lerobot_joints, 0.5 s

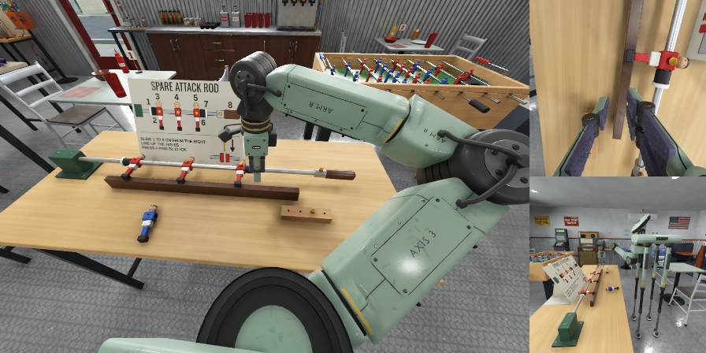R joints 57 109 -67 123 -61 97 -27, 579 65 134, 0 1 -100, 99 14 1, 25. Torso joints 605. Base. Camera 235 8 494, 67 7 -74, 10 -99 0
{"j1.pos": 57.2, "j2.pos": 109.2, "j3.pos": -66.9, "j4.pos": 122.7, "j5.pos": -61.3, "j6.pos": 96.9, "j7.pos": -26.5, "grip.pos": 21, "t1.pos": 605.5, "forward.pos": 0.0, "left.pos": 0.0, "turn_left.pos": 0.0}

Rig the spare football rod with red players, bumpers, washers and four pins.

{"j1.pos": 81.5, "j2.pos": 106.6, "j3.pos": -66.1, "j4.pos": 130.5, "j5.pos": -61.5, "j6.pos": 96.1, "j7.pos": -18.9, "grip.pos": 21, "t1.pos": 604.8, "forward.pos": 0.0, "left.pos": 0.0, "turn_left.pos": 0.0}
